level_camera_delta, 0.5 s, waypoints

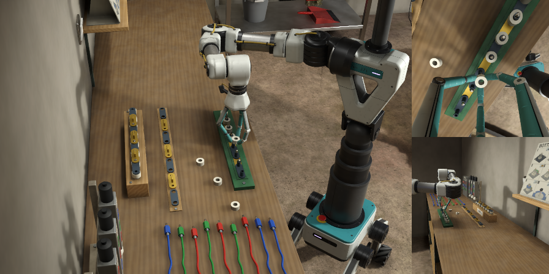R 105 1118 1432, 0 100 0, 99 0 14, 22, tips 0 -16 199, 16 9 199, -15 9 199. Base. Camera 1185, 0 61 79, 100 0 0

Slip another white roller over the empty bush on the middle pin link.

R493507508500500500485t500510497i485491495m513493496 B500500500
